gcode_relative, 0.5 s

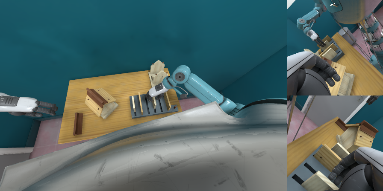R 310 -152 100, 0 0 -100, 14 99 0, 22, tips 15 29 124, 21 65 126, 4 65 126. L 327 338 239, 0 0 -100, 10 99 0, 38, tips 15 -20 124, 21 -73 125, 4 -73 125. Base. Camera 95 -18 652, 42 -13 -90, -29 -96 0

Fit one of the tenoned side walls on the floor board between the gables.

T1 G91 G1 X-0.1 Y0.0 Z-8.7 A0.0 B0.0 C0.0 S13.6
T1 M100 (thumb) 0.0 5.8 0.0
T1 M100 (index) 0.0 -6.7 0.0
T1 M100 (middle) 0.0 -5.7 0.0
T2 G91 G1 X0.0 Y0.0 Z0.0 A0.0 B0.0 C0.0 S38.0
